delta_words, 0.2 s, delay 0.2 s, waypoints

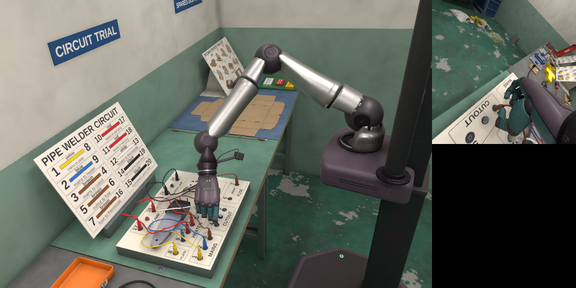R -52 738 820, 0 100 0, 0 0 -100, 11, tips 18 29 106, 18 66 108, 6 43 75, -10 40 66, -21 39 59. Base. Camera 1591, -3 50 87, 100 7 0

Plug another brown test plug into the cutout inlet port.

R left 2 down 1 away 2 tipaway 0 close 9t500505500i501491500m501501500r500500500l501500500 B500501500
